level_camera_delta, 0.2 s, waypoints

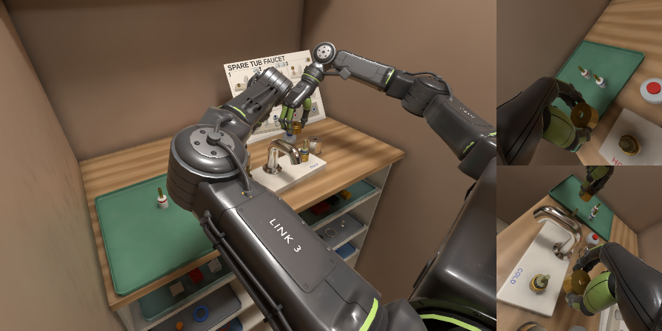R 146 378 756, 1 100 -1, -85 0 -53, 35, tips 15 22 124, 24 71 125, 6 72 125, -10 43 56, -22 42 51. L -57 375 539, 0 100 -1, 99 0 16, 35, tips 16 -22 124, 24 -73 125, 6 -70 124, -10 -42 56, -22 -41 51. Base. Camera 505, -1 57 82, 100 1 0

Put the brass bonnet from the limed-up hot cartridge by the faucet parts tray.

R474519531501504500485t501521495i499491498m500489496r500500500l501499500 L458510469500503500485t502478494i499513497m500509497r500501500l500500500 B500500500
